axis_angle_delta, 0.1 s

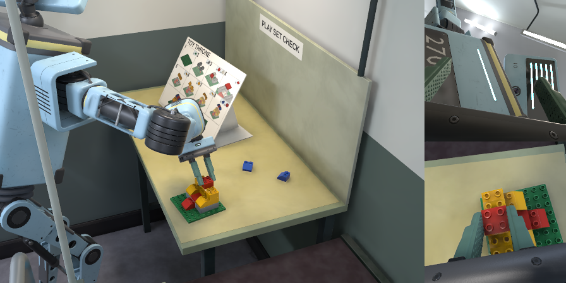R 279 -539 85, -21 -63 -75, -95 31 0, 30. L 233 109 240, -4 -82 57, 63 42 65, 110. Base. Camera -590 -1353 987, 62 57 -54, 67 -74 0

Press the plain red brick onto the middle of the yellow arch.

right position: 0.0 0.0 -0.1; gripper: 5.2
left position: 0.0 0.0 0.0
base: 0.0 0.0 0.0
